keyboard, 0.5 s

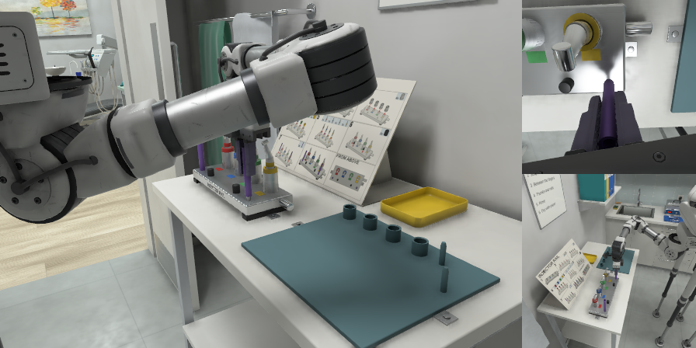R -42 269 837, 0 100 0, 65 0 -76, 14. Base. Camera 370, -1 32 95, 100 5 0

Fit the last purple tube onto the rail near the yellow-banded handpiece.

> f11 x5
